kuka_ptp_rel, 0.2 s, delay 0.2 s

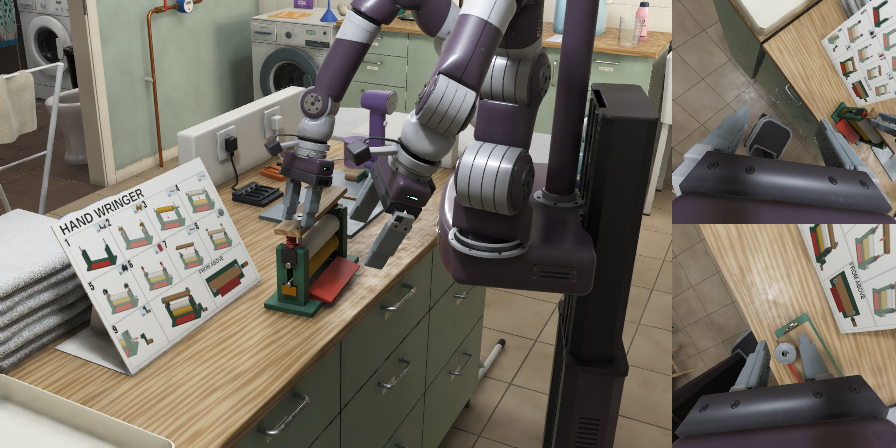R joints -20 30 3 118 33 19 112, 426 -10 212, 14 24 -96, 84 -53 -1, 42. L joints 70 -19 17 131 35 51 112, 232 369 359, 45 -8 -89, 36 -90 26, 94. Torso joints 852. Base. Camera 80 1403 836, 17 -90 -40, -98 -19 0

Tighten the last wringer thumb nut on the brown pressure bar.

R: PTP_REL {A1 -1.37, A2 2.39, A3 -0.91, A4 -3.77, A5 -6.16, A6 6.58, A7 7.06}
